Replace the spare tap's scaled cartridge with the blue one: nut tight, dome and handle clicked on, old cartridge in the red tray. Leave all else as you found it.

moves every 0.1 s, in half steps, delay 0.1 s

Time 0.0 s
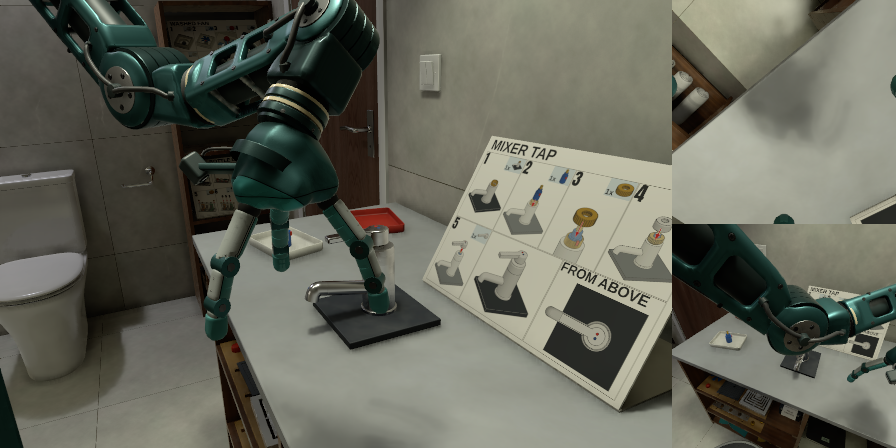C518 R488553357500600500572500570148t500416653i573542653m427542653e444506403

hold
R507500509500498500500t500506500i495497500m505497500
R517500522500492500500t500512500i490494500m510494500
R531502543500486500500t500511500i490494500m510494500
R543502564500482500500t500509500i491495500m509495500
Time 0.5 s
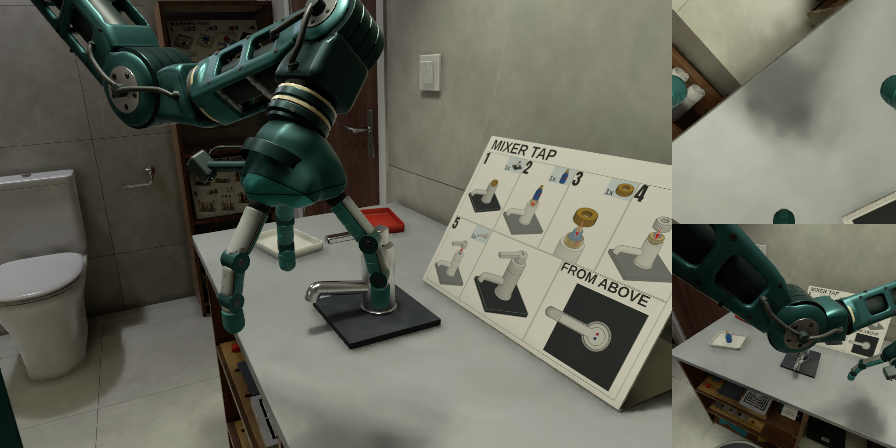C518 R492553362500600500568500574130t500427653i563537653m437537653e446506405

R549502579500478500500t500506500i491495500m509495500
R550502587500476500500t500505500i491495500m509495500
R548504589500476500500t500505500i491495500m509495500
R545504592500476500500t500507500i491495500m509495500
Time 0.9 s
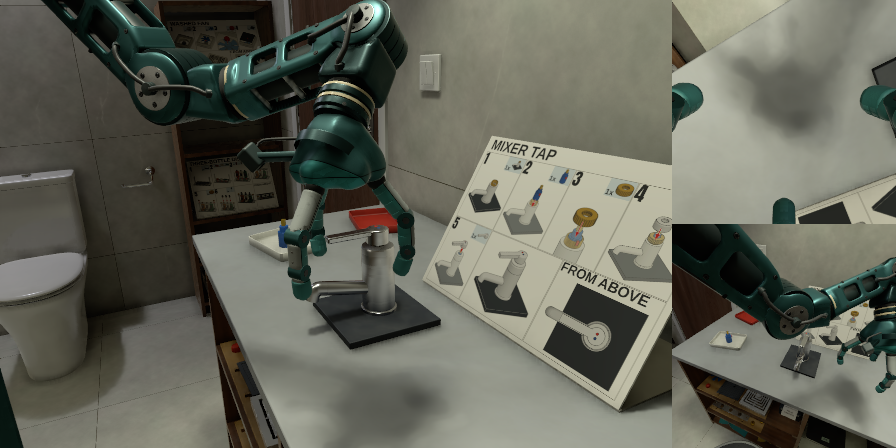C518 R504554383500600500552500585107t500435653i552530653m448530653e450506415

R539502594500476500500t500508500i490494500m510494500
R535502595502476500500t500508500i490494500m510494500
R531504595502476500500t500508500i490494500m510494500
R527502598500476498500t500508500i490494500m510494500
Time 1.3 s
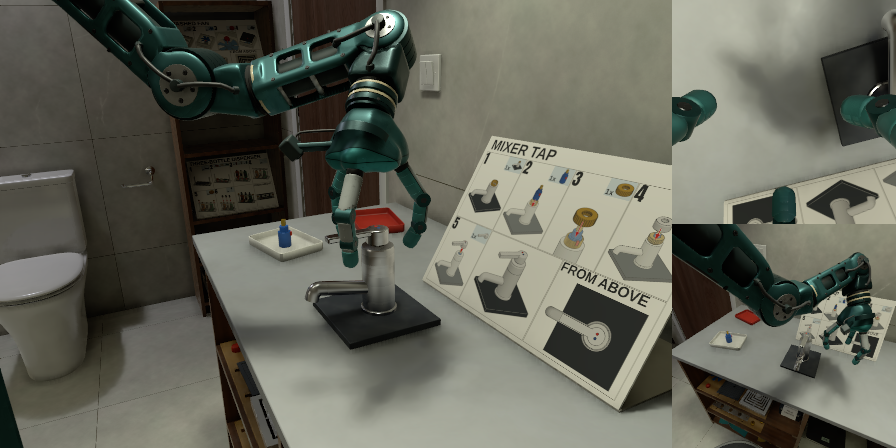C518 R510555401499600500538500593085t500444653i541524653m459524653e452506425

R521502600500476498500t500508500i490494500m510494500
R515504601502476500500t500509500i495497500m505497500
R511504597502476500500t500512500i496498500m504498500
R508502592500478500500t500512500
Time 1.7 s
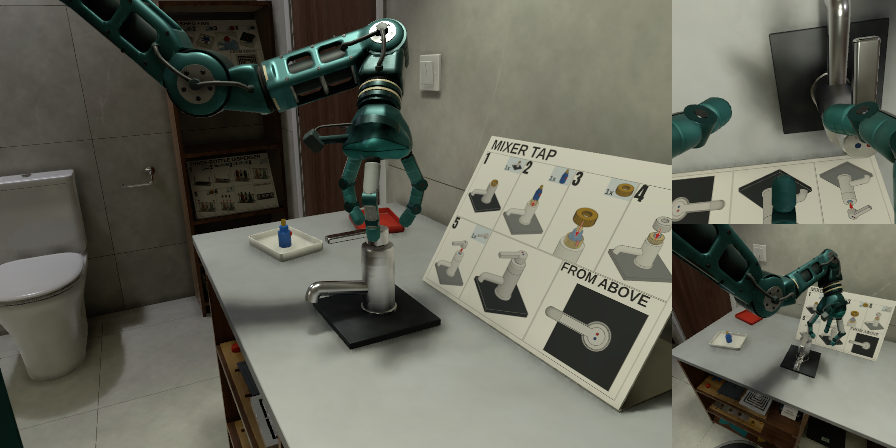C518 R514556423500600500520500598064t500456653i533519653m467519653e452506436

R502502574500482500500t500509498i487492496m513492496
R502500552502488500500t500502500i499500500m501499500
R499500530502492500500t500501500i502501500m498501500
hold
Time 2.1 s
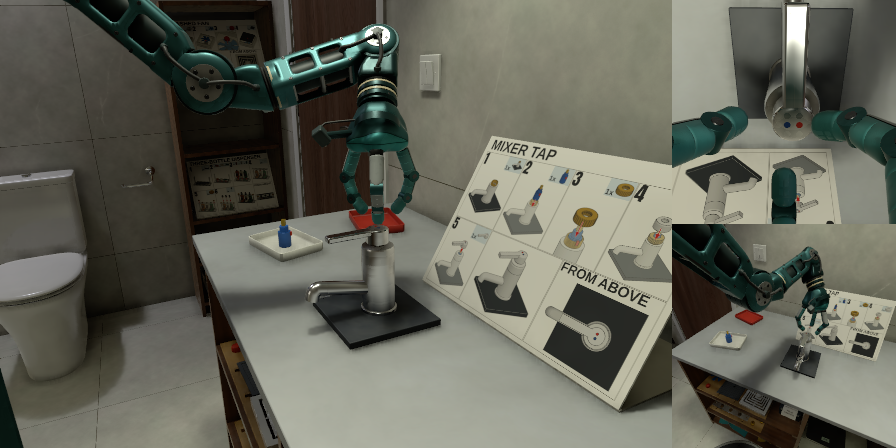C518 R515556436500600500509500600054t500463653i530517652m470517652e452506442

hold
hold
R500504500
R502516504500502500500t500501500i499500500m501500500
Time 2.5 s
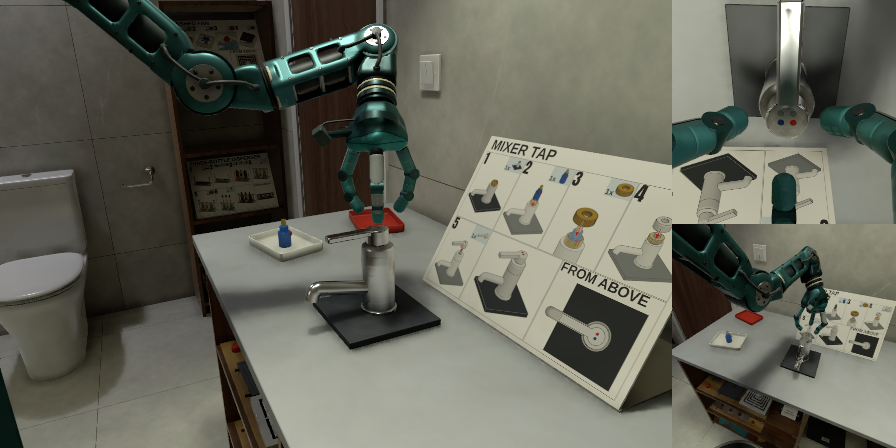C518 R515556436500600500509500600056t500464652i531518652m469518652e451506442

R503530506t500508498i490494497m510494497
R502538504t500502500i498499500m502499500
R500540502t500505499i494497499m506497499
R500536500500502500500t500514496i484491494m516491494
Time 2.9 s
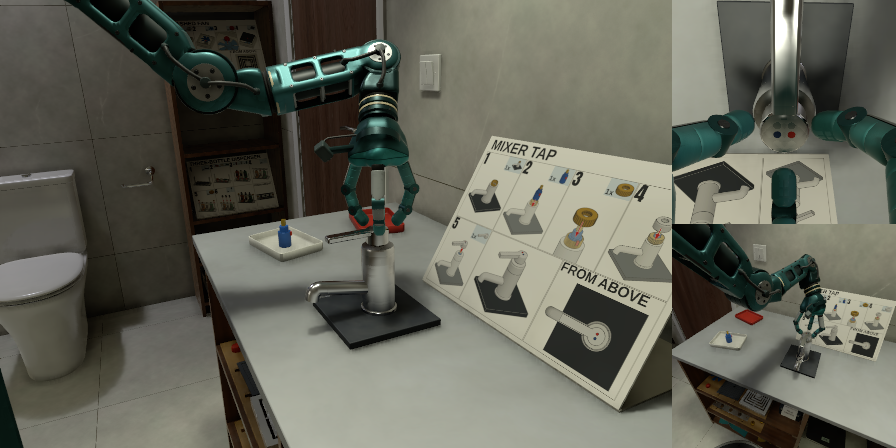C518 R515564436500600500510500599046t500468652i527515651m473515651e452506443

R500530500t500503499i497498499m503498499
R500518500t500495502i505503502m495503502
Rt500493502i507504503m489506504
Rm493504503
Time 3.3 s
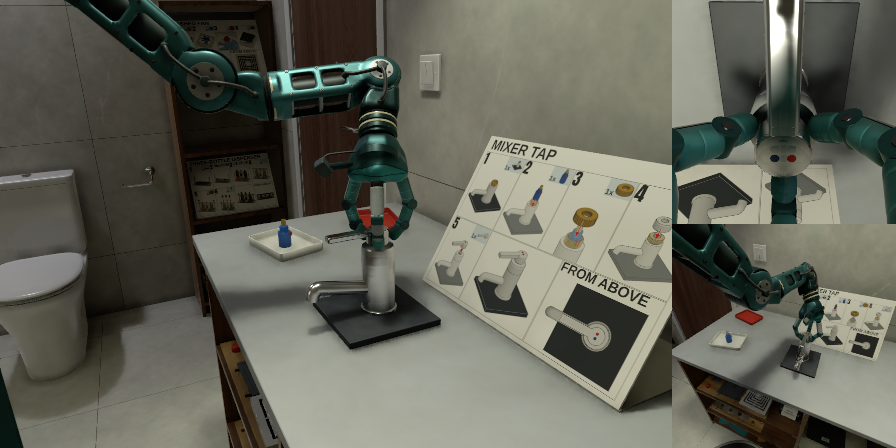C518 R515568436500600500511500599044t500469652i526515652m475515652e452506443

Rt500502501i499499501m501499501
Rt500509500i492495500m508495500
Rt500503499i496497498m504498498
Rt500513495i483490493m516491493
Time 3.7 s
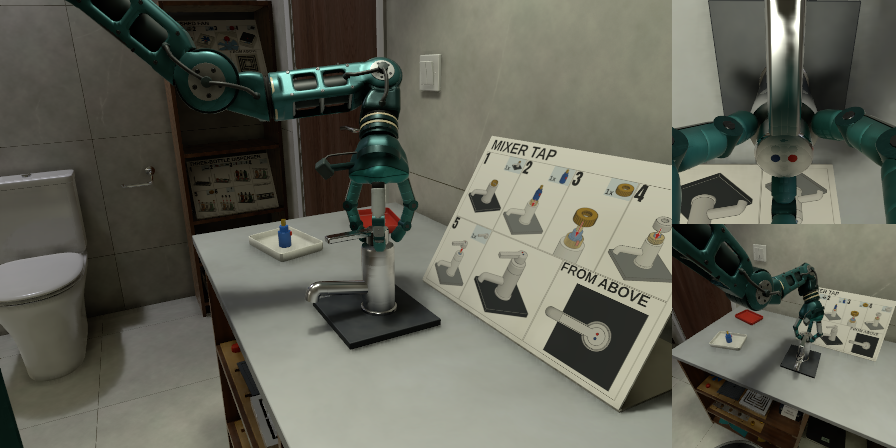C518 R515568436500600500511500599038t500473653i525514653m478513652e452506443

Rt500522489i471483483m527485484
Rt500528486i464479476m531482479
Rt500523490i470483483m521488487
Rt500519492i477487488m518489490
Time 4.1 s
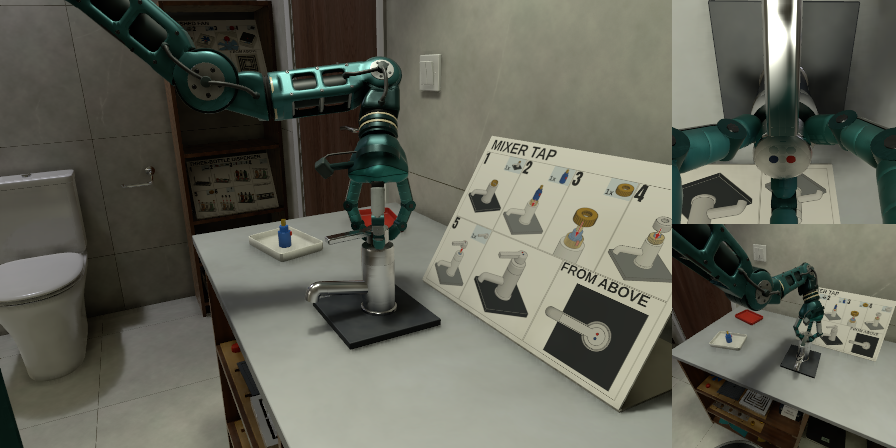C518 R515568436500600500511500599029t500474651i521512651m484509649e452506443

Rt500522490i474485485m521488487
Rt500523489i473484483m523486485
hold
R500498500t500520491i475486486m520488488
R500484500t500519492i477487488m518489489
R500470496
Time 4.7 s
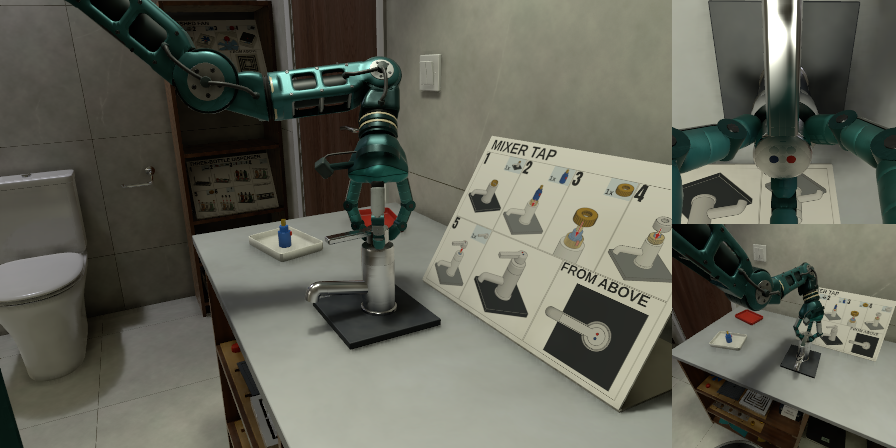C518 R515567436500600500511500599029t500474651i521512651m484509649e452506443

R494468483502496500500
R488474463502490498500t500520491i475486486m520488488
R477486436504484496500t500523489i472485483m523486485
R468500413508478495500t500526487i469483480m526484482
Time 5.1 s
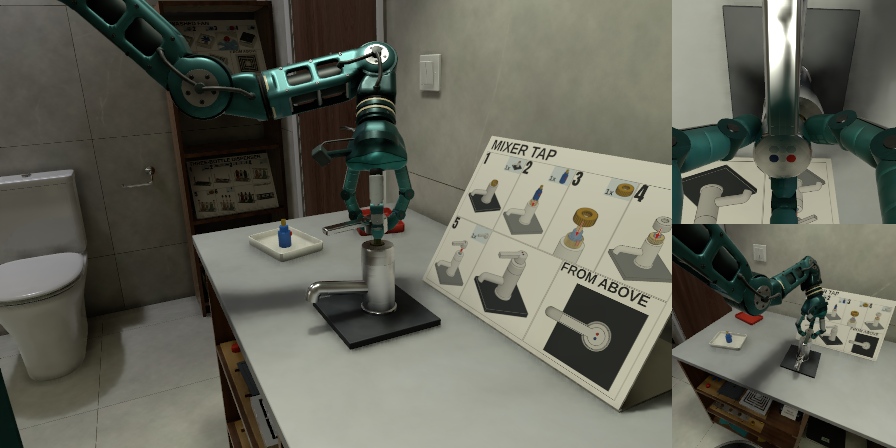C518 R513561431501600501506498600029t500474652i521512651m484509649e447511438

R465520401507474493500t500527486i468482479m527484481
R465536401507472491500i468482479m527484481
R466548409507472491500i468482479m527484481
R466556413507472489500
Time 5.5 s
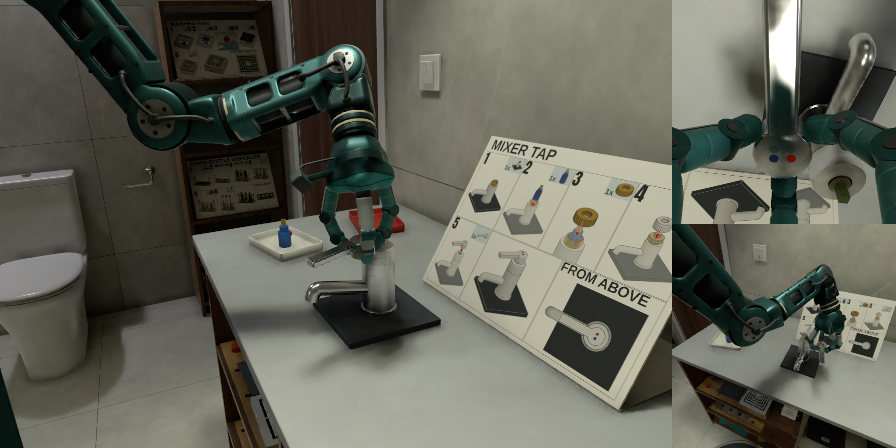C518 R506567410506599508486493599029t500475651i521512651m484509649e434520428

R464560415507472489500
R465562419505474489500
R473574439505478489500
R482586462503484492500
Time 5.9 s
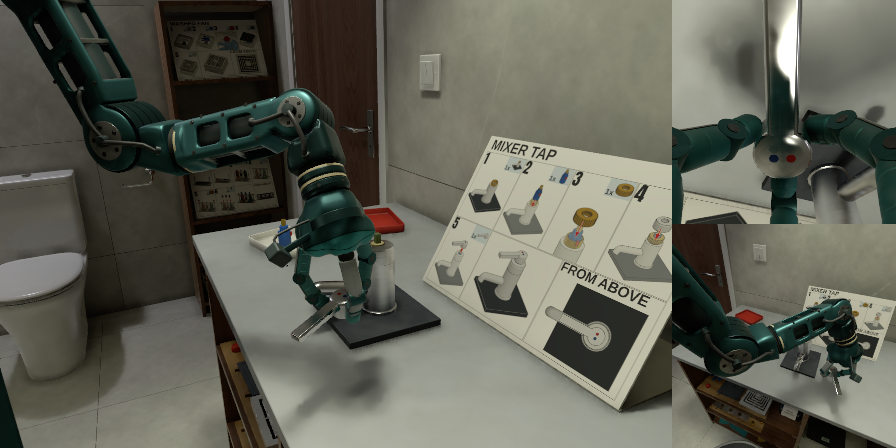C518 R499581392511598515465489593029t500475651i521512651m484509649e423523421

R492582487
R505568506500498498500
R507546511
R503528508498500500500t500521491i475487486m521487487
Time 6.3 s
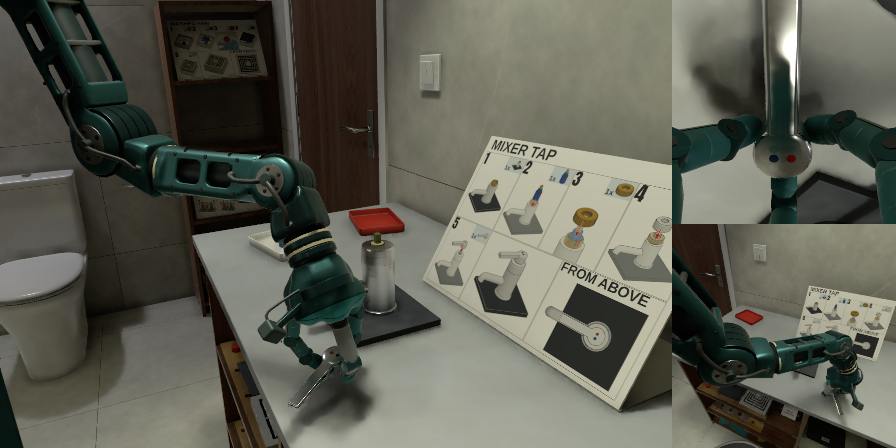C518 R498598390513598518460489591029t500475651i521512651m484509649e424523420

R502514502t500507497i491495496m508495496
R502508502t500499500i500500501m500500501
Rt500498500i501500500m499500500
Rt500498500i501501500m499501500
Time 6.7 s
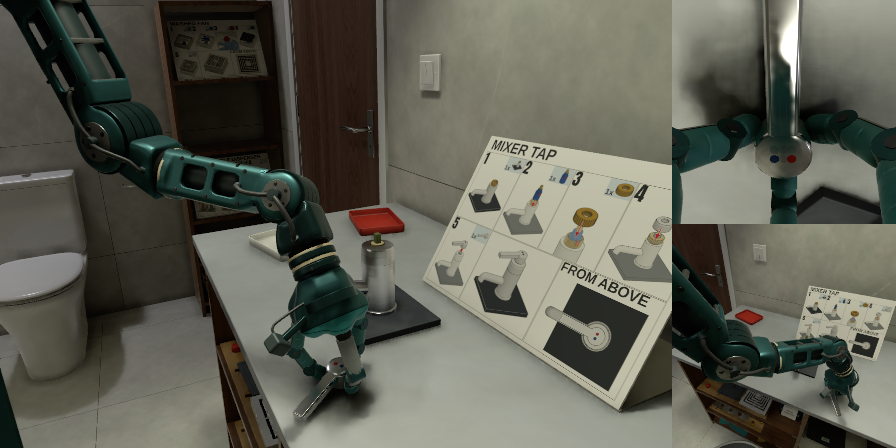C518 R498599390513598516460490591032t500473652i522513652m482510650e425523420

Rt500498500i502501500m499501499
Rt500494500i506503500m494504500
Rt500491501i508505501m490506501
R496506500t500492502i507504502m493504502
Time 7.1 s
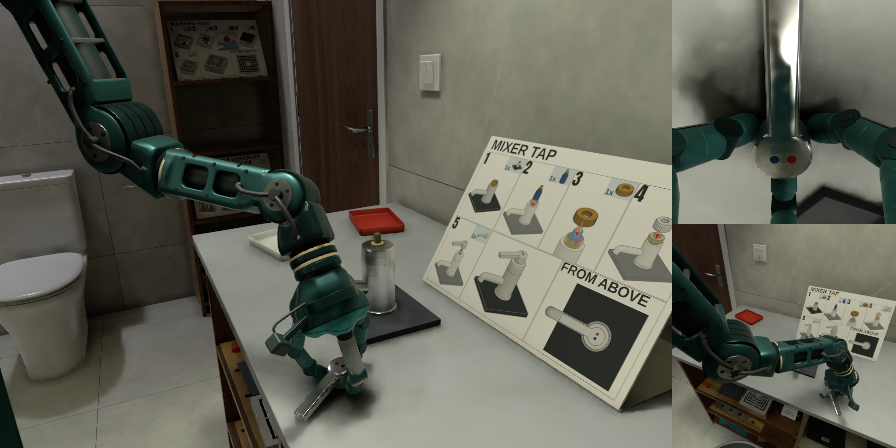C518 R499599390513598516460490591037t500472650i523513651m479512650e425523420

R494492499t500486502i512507502m491505502
R492476497t500480502i518510502m489506502
R498448498t500486501i513508501
R500426504500500502500t500498500i504502500
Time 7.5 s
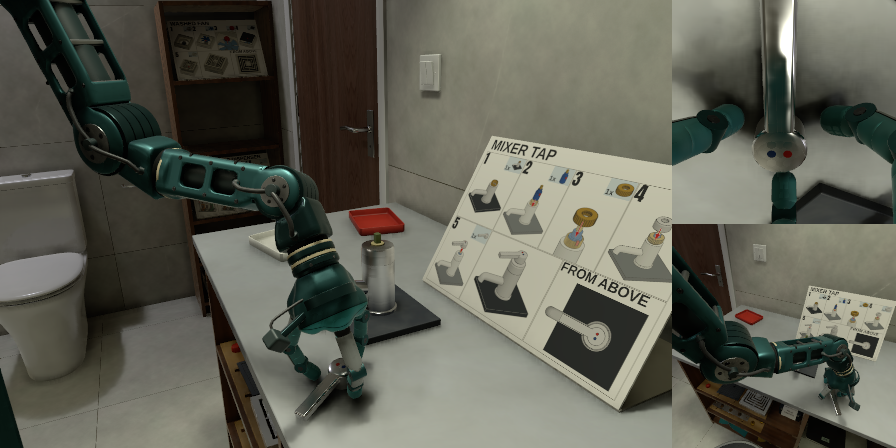C518 R498593390513598516460490591073t500452653i540523653m466520653e423524421

R509420523496500504500t500504500m497502500
R521424548494500505500t500505500i497498500
R529432565493500507500i498499500
R532440573493500507500
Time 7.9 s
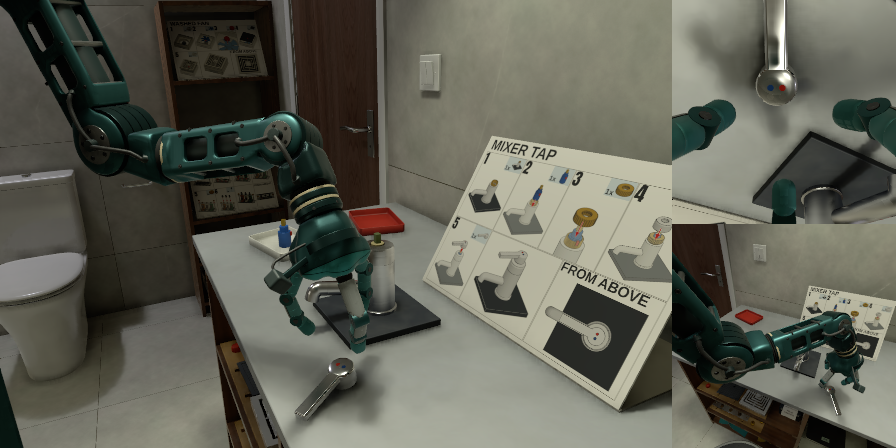C518 R501577399510599512460493592071t500456653i538522653m463522653e425523424

R533446579493500507500
R531448581493500507500
R529454583493500507500
R528464587493500507500
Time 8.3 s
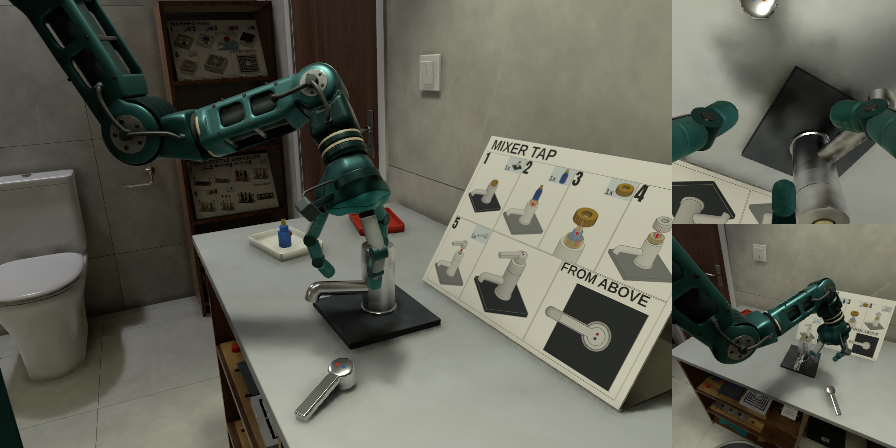C518 R508566416505600506461497592071t500457653i538522653m463522653e433520431

R528478587493500507500
R527490583493500507500
R522496566494498505500
R515498545496498502500
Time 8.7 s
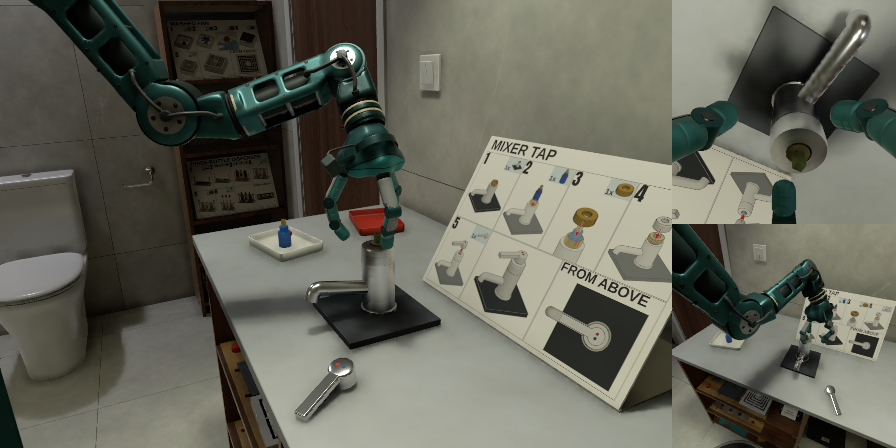C518 R513563432501600501461500592071t500457653i538522653m463522653e441515440

R506500521
R501500506
hold
hold
